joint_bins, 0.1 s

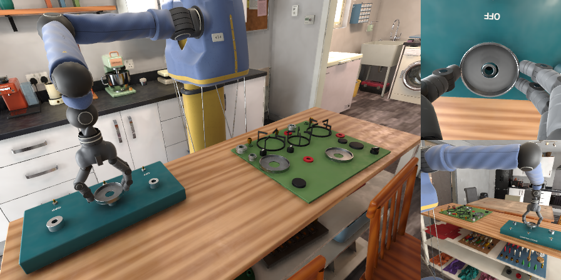R joints 114 83 -129 87 -75 3 4, 583 -817 109, -1 0 -100, 1 100 0, 86, tips 0 -57 177, 15 52 178, -15 51 178. Torso joints 822. Base. Camera 1282 -838 584, -76 46 -47, 55 83 -7

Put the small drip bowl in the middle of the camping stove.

127 127 128 127 129 128 128 119 128 128 128 128 128 128 128 128 128 128 128 128 128
